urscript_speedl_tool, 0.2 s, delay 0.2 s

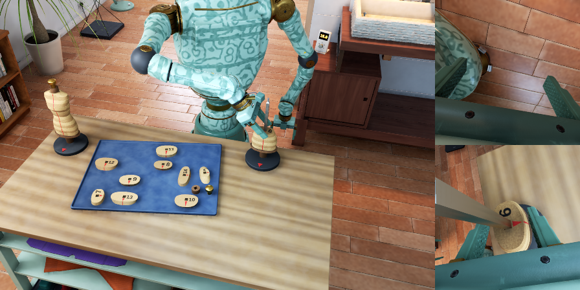R 168 875 1112, 64 76 -11, -29 10 -95, 56. L 355 1400 1720, 0 100 0, 98 0 -21, 110. Base. Camera 1862, 0 65 76, 100 0 0

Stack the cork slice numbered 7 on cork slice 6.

speedl(in_tool([-0.050, 0.016, -0.140, -0.03, 0.01, 0.05]), a=5) # right
rq_move(126) # right
speedl(in_tool([0.000, 0.000, 0.000, 0.00, 0.00, 0.00]), a=5) # left
rq_move(0) # left
set_base([0.000, 0.000, 0.00])
